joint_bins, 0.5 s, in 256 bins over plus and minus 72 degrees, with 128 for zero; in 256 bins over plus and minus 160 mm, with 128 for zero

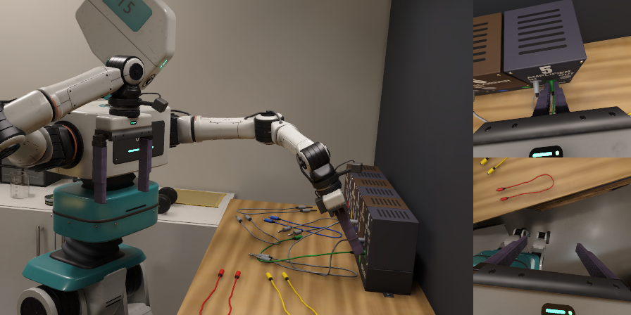R joints 114 57 -72 129 -54 110 -100, 277 -221 244, 0 0 -100, 0 -100 0, 128. L joints 97 25 -102 72 -109 75 -106, 674 212 88, 45 20 -87, 40 -92 -1, 11. Torso joints 386. Base. Camera 1070 -1148 552, -48 86 -18, 87 50 6

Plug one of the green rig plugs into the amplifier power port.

128 128 128 128 128 128 128 255 128 127 128 124 129 127 126 0 128 128 128 128
